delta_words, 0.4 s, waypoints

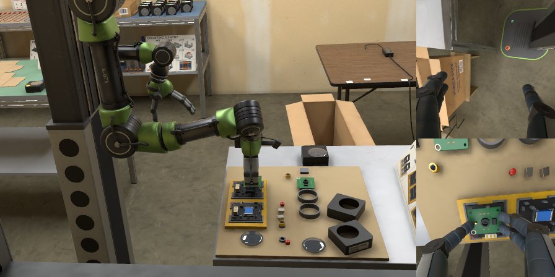R 80 764 1251, 1 100 1, -11 1 -99, 41, tips 0 -29 145, 12 30 146, -12 30 146. L -171 731 1646, 33 94 -4, -94 34 11, 126, tips 0 75 145, 12 -74 147, -12 -74 147. Base. Camera 1762, -3 45 89, 100 6 0

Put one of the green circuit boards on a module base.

R left 10 down 2 near 7 tipaway 0 close 15t500504499i500496499m500496499 L right 0 tipaway 0 B500500500
